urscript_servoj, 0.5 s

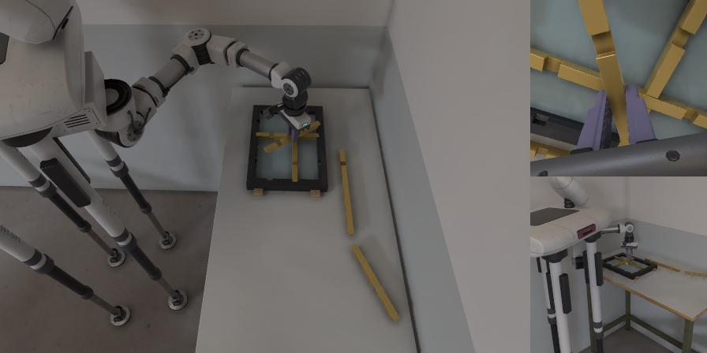R joints -44 95 85 103 84 94 106, 735 -63 922, -1 0 -100, -25 97 0, 15. Torso joints 603. Base. Camera 438 -761 1789, 15 54 -82, 95 -30 -2
servoj([-0.7755, 1.6586, 1.4827, 1.7957, 1.4595, 1.6403, 1.8569])
rq_move(220)
set_torso([0.603])
set_base([0.000, 0.000, 0.0000])

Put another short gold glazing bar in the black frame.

servoj([-0.7252, 1.6521, 1.4754, 1.8581, 1.4624, 1.6444, 2.1248])
rq_move(255)
set_base([0.000, 0.000, -0.0001])
